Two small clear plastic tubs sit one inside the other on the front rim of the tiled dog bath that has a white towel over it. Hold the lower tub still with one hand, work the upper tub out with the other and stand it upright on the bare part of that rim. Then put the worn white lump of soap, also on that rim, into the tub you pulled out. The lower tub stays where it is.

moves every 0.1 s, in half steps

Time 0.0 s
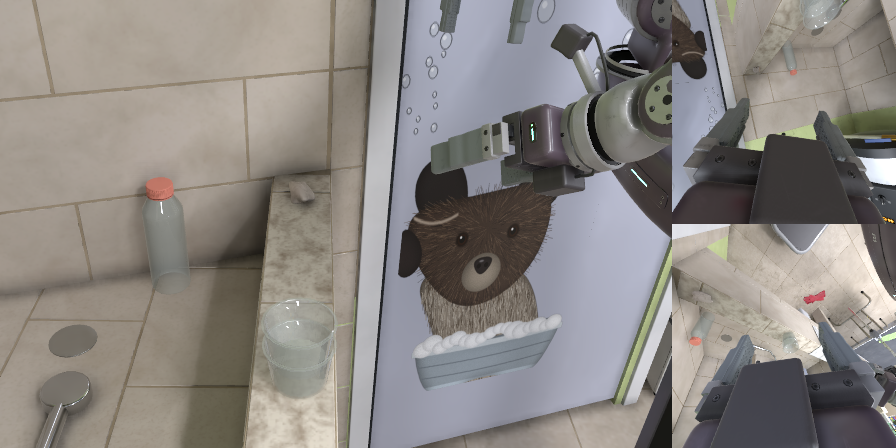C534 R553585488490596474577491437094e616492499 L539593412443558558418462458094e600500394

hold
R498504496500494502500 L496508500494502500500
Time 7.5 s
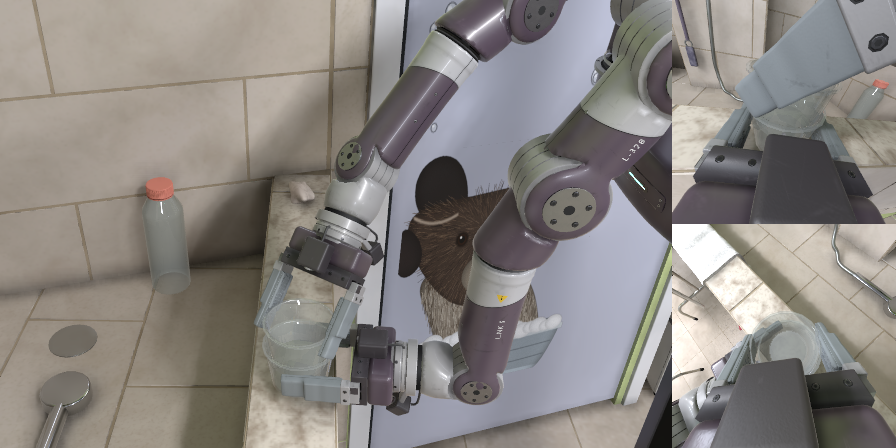C534 R492655409463572442416500554085e559566467 L489664414401503513513500599082e561595406

R500494502500508500500 L502510500
R500488502500516500500 L502514500
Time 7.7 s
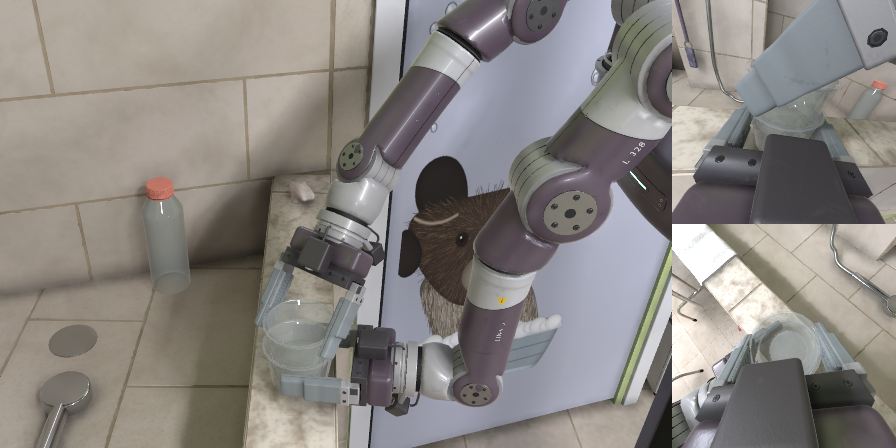C534 R492654409461572443417500556085e559566467 L489664414401502514514500599081e561596405

R498482502500524500500
R498474502498528500500
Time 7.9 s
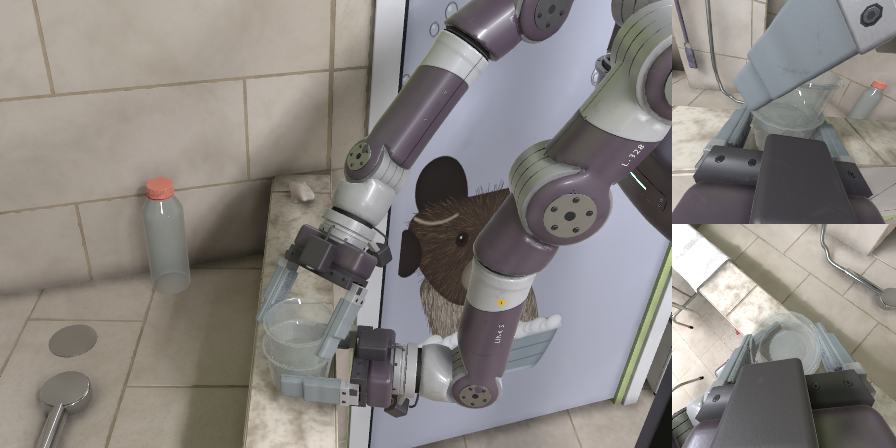C534 R492653409456573447423500564084e561565466 L489664414401502514514500599081e561597405

R498470502498530502500
R500470502498530502500
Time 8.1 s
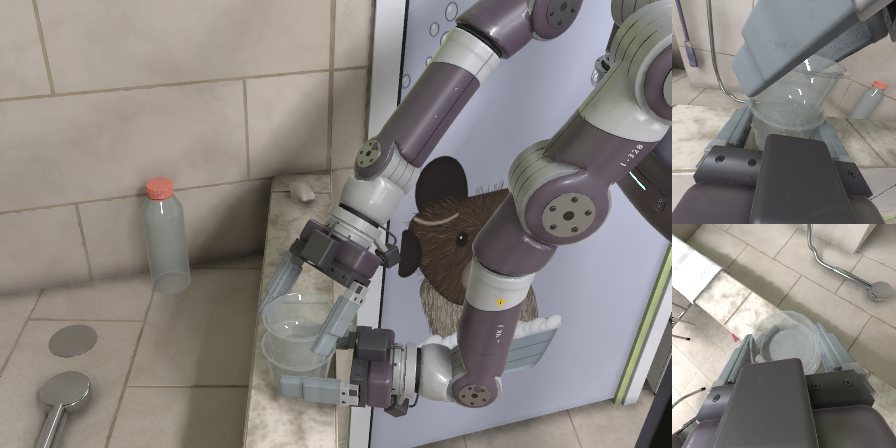C534 R491651409450572452430499571084e564564466 L489664414401502513513500599080e561597406

R500470502498530500500 L506510500498500498492
R500468502498528500500
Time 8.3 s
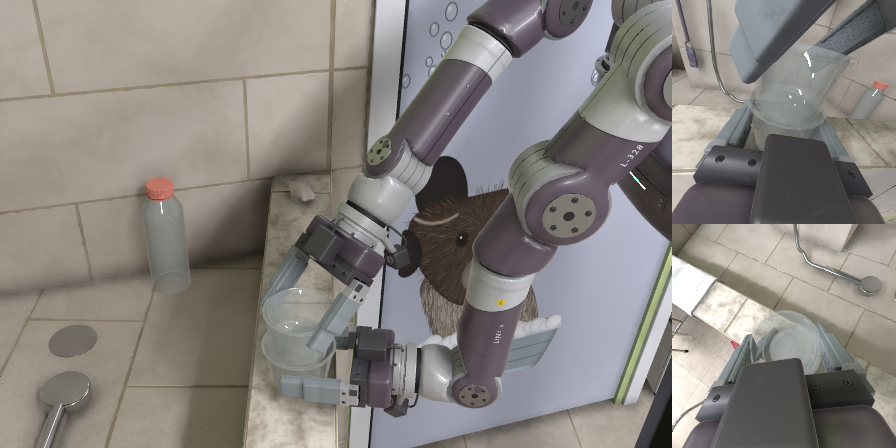C534 R491649409445572457438500579084e567564465 L489664414401502513513500599080e561597406

R498454510500518500500
R501452526500510500500 L506510500498500496500
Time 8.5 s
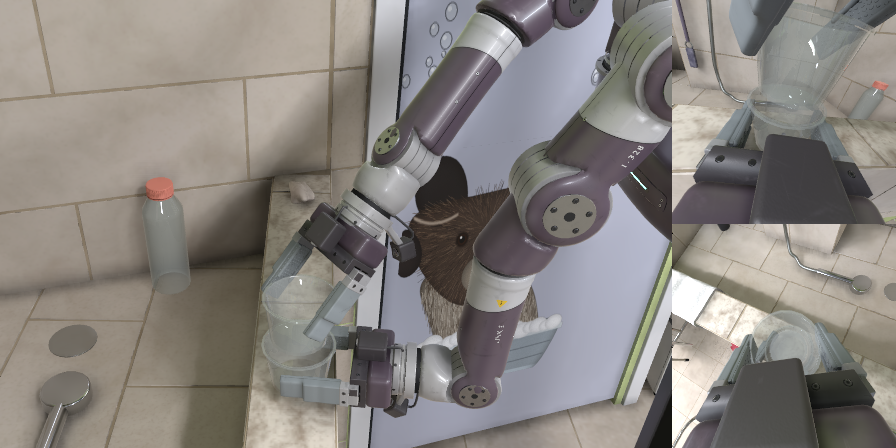C534 R491643411443571460443500582084e568560465 L489664414401502513513500599080e561597406

R497466558
R496490590500500500500
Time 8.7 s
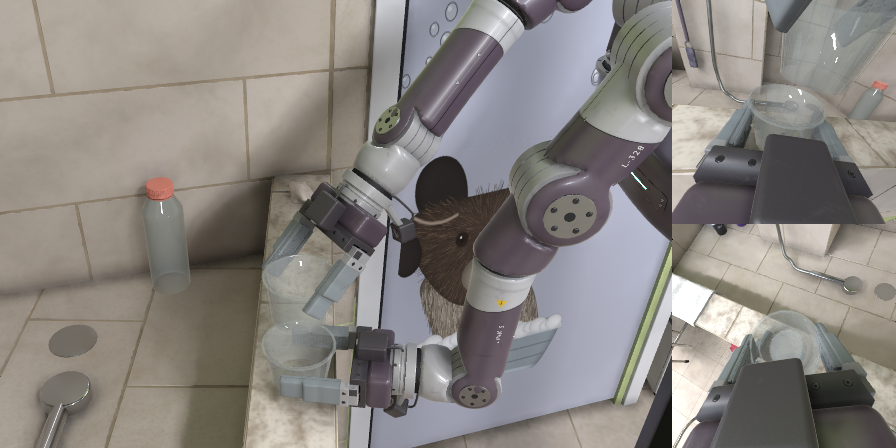C534 R491641418442571460443500582084e569556468 L489664414401502513513500599080e561597406

R495506608502498500500 L506508500
R493510612502498500500e505496560 L506506500
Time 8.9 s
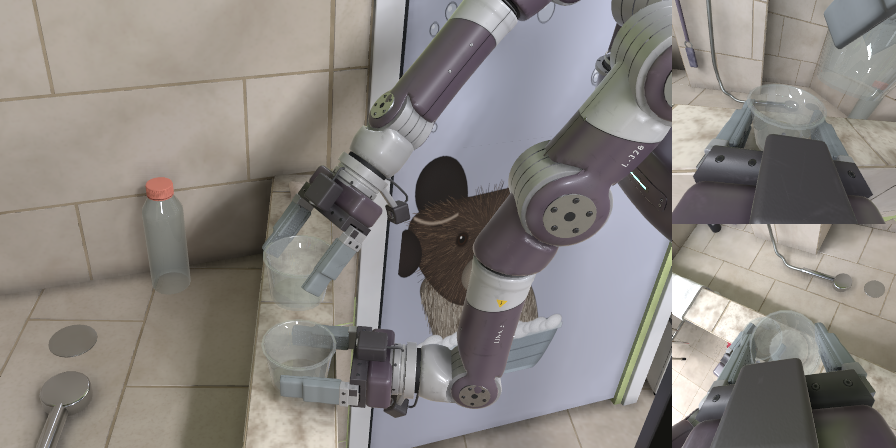C534 R490641429443571460443500582084e571556475 L489664414401502513513500599080e561597406

R495516610e501500556 L506502500
R496526602e495508550
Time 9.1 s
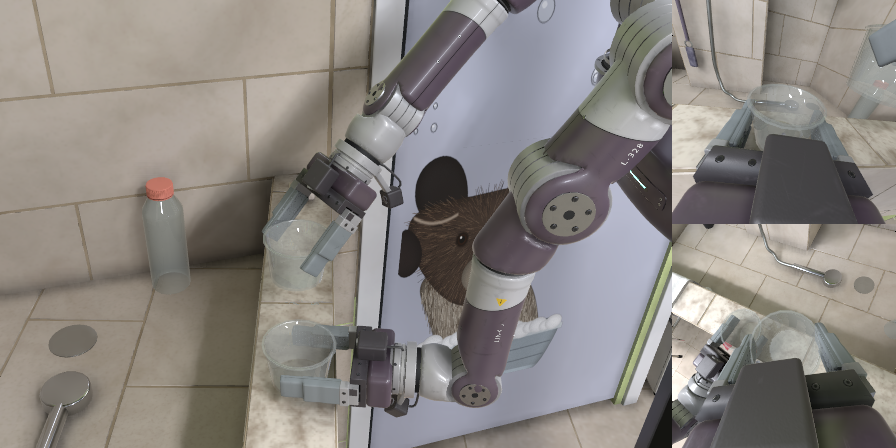C534 R489644440443572460442500582084e571556481 L489664414401503513513500599080e561596406

R498550584500500500500e487528538 L504500500
R500572564
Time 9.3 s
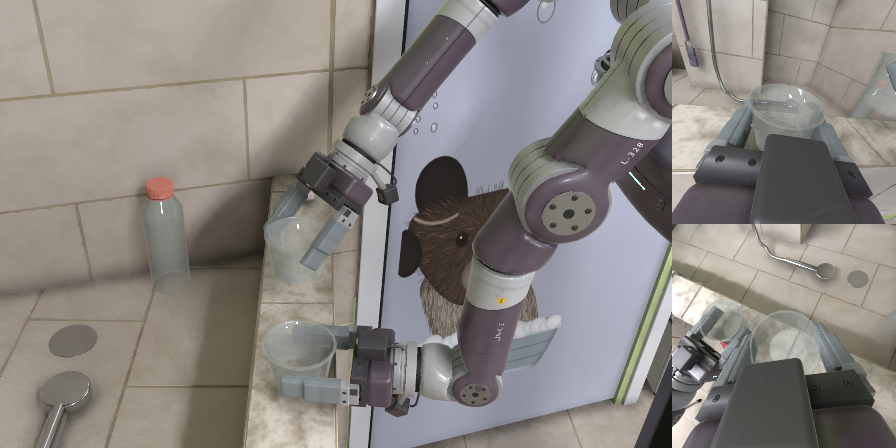C534 R488650449443572459442500582084e569558485 L489664414401503513513500599080e561596406

R499576542e476554517
R501568526
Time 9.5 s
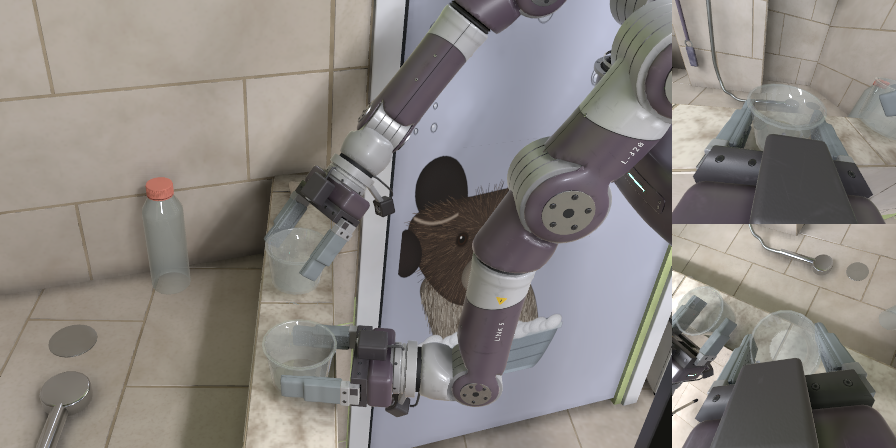C534 R488658452443572459442500582084e567564487 L489664414401503513513500599080e561596406

R502548512
R504530504
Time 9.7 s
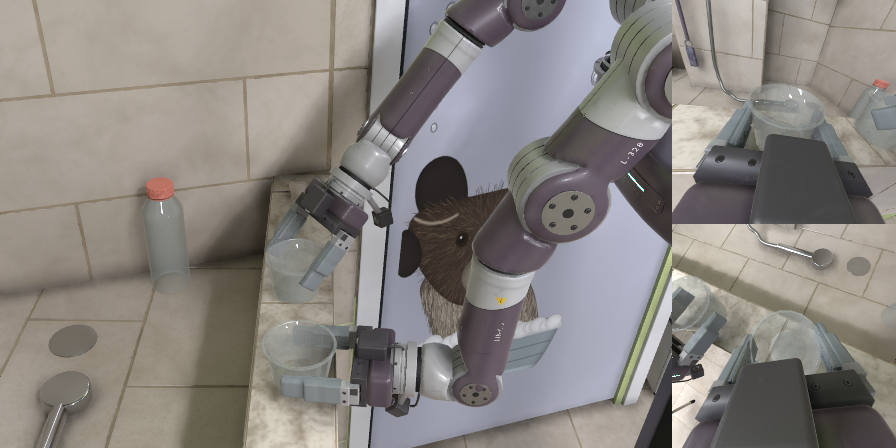C534 R488662453443572460442500582084e566568488 L489664414401503513513500599080e561596406

R504512500
hold
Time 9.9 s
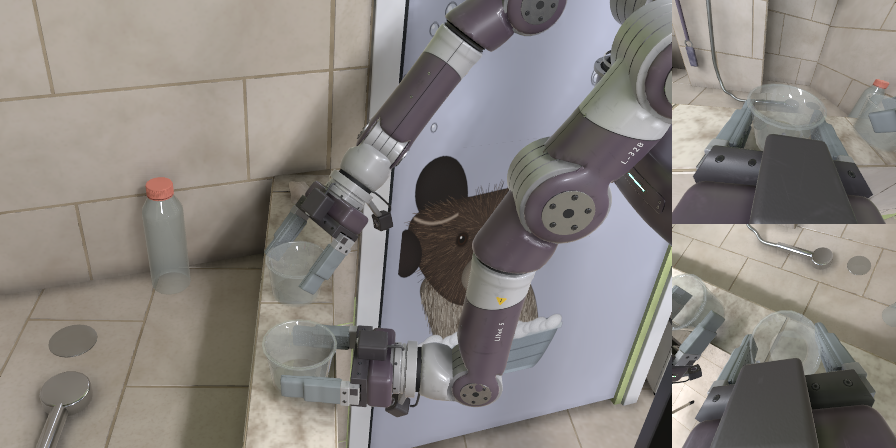C534 R488663453443571460442500582084e566570488 L489664414401503513513500599080e561596406

R504502500
hold
R504502500500500500510 L504500500500500500515
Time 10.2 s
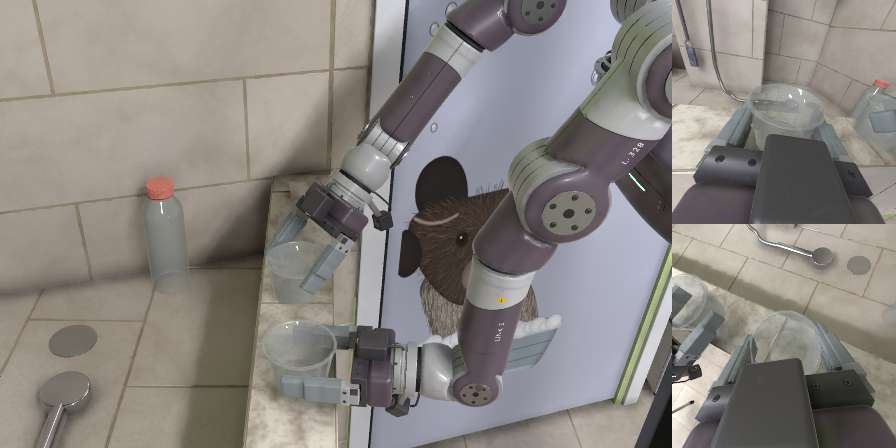C534 R488663453443572460442500582084e566570488 L489664414401503513513500599080e561596406

hold
hold
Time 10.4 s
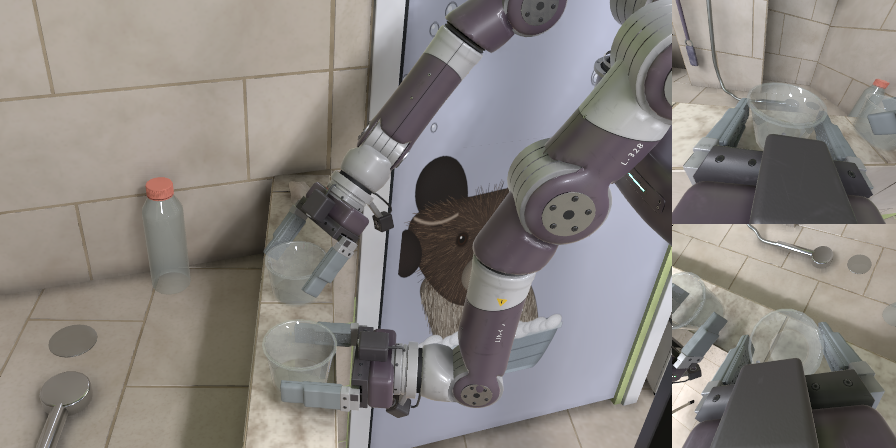C534 R488664453443572460442500582094e566570488 L489665414401503513513500599094e561596406

hold
R502494500 L504498500
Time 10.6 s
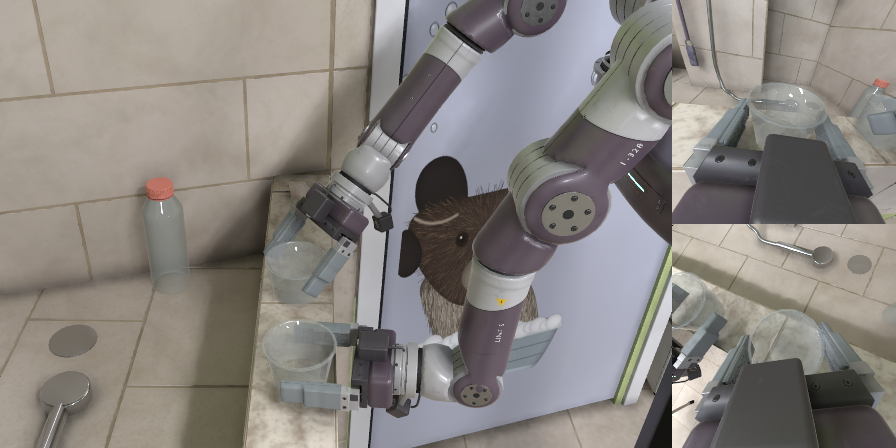C534 R488664453443572460442500582094e567570487 L489665414401503513513500599094e561596406

R508482504504498494500 L518496500
R514466512510500486500 L536494497
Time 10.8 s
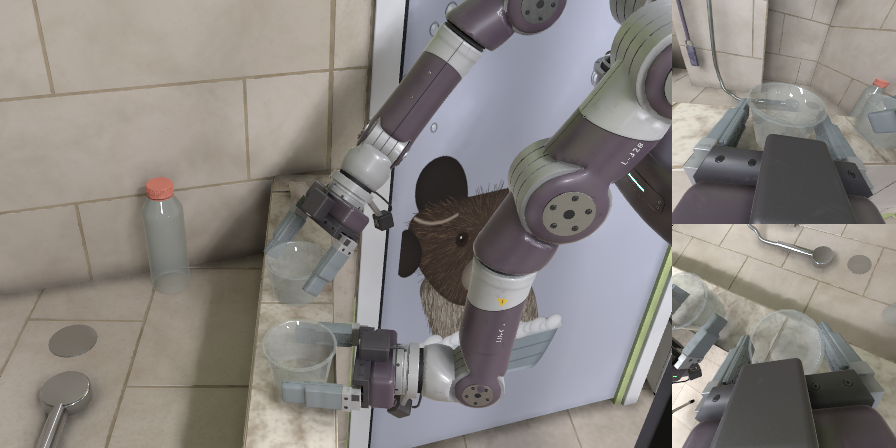C534 R489663454444573460442500581094e566568487 L491665414401503513513500599094e561596405

R521448526515510476500 L556492493500500500500
R525442537517522472500 L572492490500500498500
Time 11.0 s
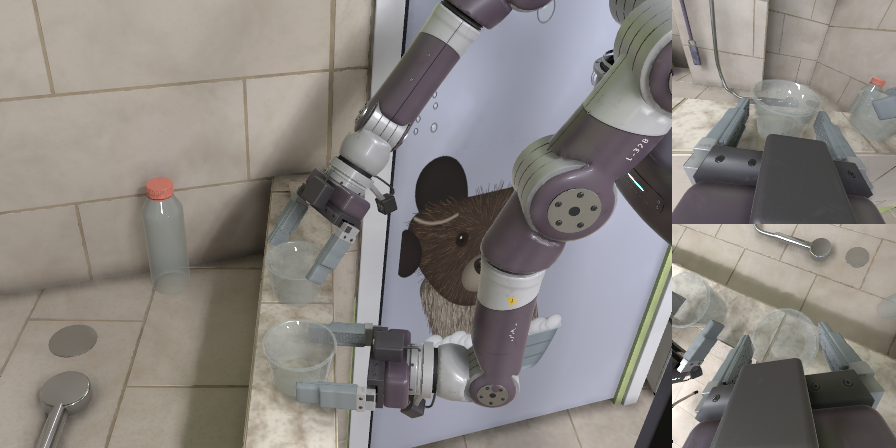C534 R490658456449579465444500583094e563559487 L496664413401504513513500599094e563595405

R521456550513540476500 L576484484500498492500
R511478556508556486497 L572476478498498484500
